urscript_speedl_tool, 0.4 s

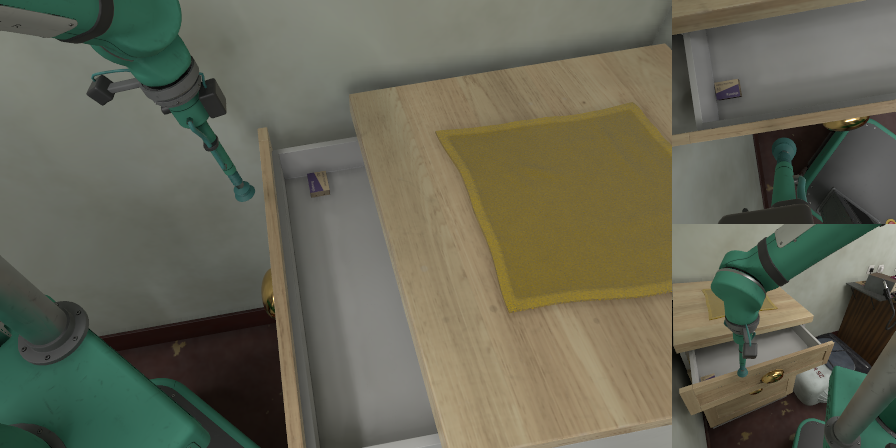R -179 566 491, 17 98 4, 17 1 -99, 40. Camera 1424, -6 80 60, 100 7 0

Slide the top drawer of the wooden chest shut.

speedl(in_tool([-0.039, 0.061, 0.166, 0.00, 0.13, 0.02]), a=5)
rq_move(0)
